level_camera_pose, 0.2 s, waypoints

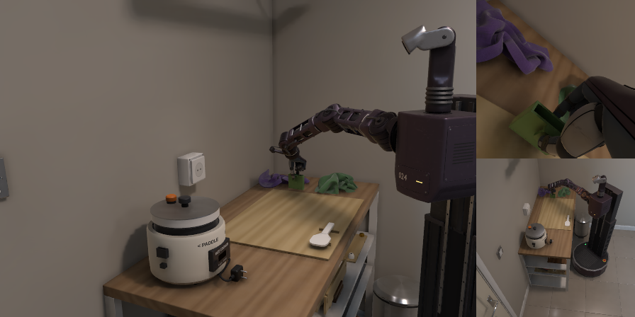R 243 494 1774, 1 100 0, 58 0 81, 11, tips 13 22 104, 13 55 105, 5 37 56, -8 34 50, -18 34 45. Base. Camera 588, -1 22 97, 100 3 0
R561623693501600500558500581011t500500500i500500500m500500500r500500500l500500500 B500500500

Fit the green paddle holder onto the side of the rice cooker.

R558621687500600500547500588000t502517495i503484494m500500498r500500498l500500498
